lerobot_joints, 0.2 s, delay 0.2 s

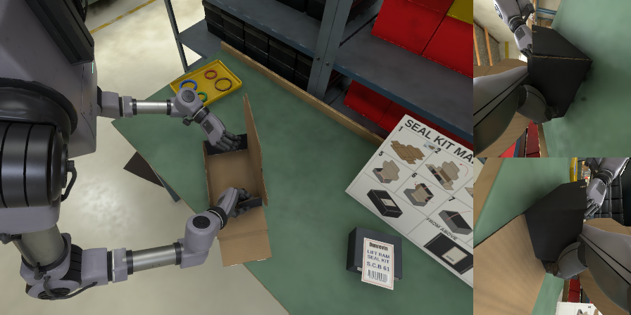R joints -29 6 96 -110 36 35, 336 -140 25, 73 -8 -68, 10 100 -1, 0, tips 13 38 124, 21 51 124, 5 52 124, -11 52 121, -29 51 110. L joints -23 5 93 -108 49 33, 356 99 38, 71 -13 -69, 9 99 -9, 9, tips 13 -38 122, 22 -62 125, 5 -62 125, -12 -61 122, -31 -60 110. Torso joints 617. Base. Camera 275 -452 841, 8 52 -85, 96 -26 -6
{"right_j1.pos": -29.1, "right_j2.pos": 5.5, "right_j3.pos": 96.1, "right_j4.pos": -110.1, "right_j5.pos": 36.0, "right_j6.pos": 35.1, "right_grip.pos": 0, "right_thumb_x.pos": 12.7, "right_thumb_y.pos": 38.3, "right_thumb_z.pos": 123.6, "right_index_x.pos": 20.8, "right_index_y.pos": 51.3, "right_index_z.pos": 124.2, "right_middle_x.pos": 5.0, "right_middle_y.pos": 52.0, "right_middle_z.pos": 124.2, "right_ring_x.pos": -11.2, "right_ring_y.pos": 52.5, "right_ring_z.pos": 121.2, "right_little_x.pos": -28.9, "right_little_y.pos": 51.2, "right_little_z.pos": 109.8, "left_j1.pos": -22.7, "left_j2.pos": 4.7, "left_j3.pos": 93.0, "left_j4.pos": -107.9, "left_j5.pos": 48.9, "left_j6.pos": 33.0, "left_grip.pos": 9, "left_thumb_x.pos": 13.3, "left_thumb_y.pos": -38.0, "left_thumb_z.pos": 122.3, "left_index_x.pos": 21.8, "left_index_y.pos": -61.8, "left_index_z.pos": 125.3, "left_middle_x.pos": 5.0, "left_middle_y.pos": -61.9, "left_middle_z.pos": 125.1, "left_ring_x.pos": -12.0, "left_ring_y.pos": -61.3, "left_ring_z.pos": 121.9, "left_little_x.pos": -30.7, "left_little_y.pos": -59.9, "left_little_z.pos": 109.6, "t1.pos": 617.3, "forward.pos": 0.0, "left.pos": 0.0, "turn_left.pos": 0.0}

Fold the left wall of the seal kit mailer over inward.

{"right_j1.pos": -29.1, "right_j2.pos": 5.1, "right_j3.pos": 94.4, "right_j4.pos": -107.1, "right_j5.pos": 35.4, "right_j6.pos": 30.9, "right_grip.pos": 0, "right_thumb_x.pos": 16.7, "right_thumb_y.pos": 52.1, "right_thumb_z.pos": 119.1, "right_index_x.pos": 19.9, "right_index_y.pos": 46.0, "right_index_z.pos": 122.1, "right_middle_x.pos": 5.0, "right_middle_y.pos": 48.2, "right_middle_z.pos": 122.6, "right_ring_x.pos": -11.3, "right_ring_y.pos": 51.5, "right_ring_z.pos": 121.3, "right_little_x.pos": -28.5, "right_little_y.pos": 48.0, "right_little_z.pos": 108.7, "left_j1.pos": -23.4, "left_j2.pos": 3.0, "left_j3.pos": 97.8, "left_j4.pos": -122.5, "left_j5.pos": 47.9, "left_j6.pos": 37.6, "left_grip.pos": 0, "left_thumb_x.pos": 21.1, "left_thumb_y.pos": -70.5, "left_thumb_z.pos": 105.1, "left_index_x.pos": 19.8, "left_index_y.pos": -41.3, "left_index_z.pos": 116.8, "left_middle_x.pos": 5.0, "left_middle_y.pos": -51.1, "left_middle_z.pos": 120.2, "left_ring_x.pos": -11.5, "left_ring_y.pos": -54.0, "left_ring_z.pos": 119.2, "left_little_x.pos": -30.7, "left_little_y.pos": -55.5, "left_little_z.pos": 108.8, "t1.pos": 616.5, "forward.pos": 0.0, "left.pos": 0.0, "turn_left.pos": 0.0}
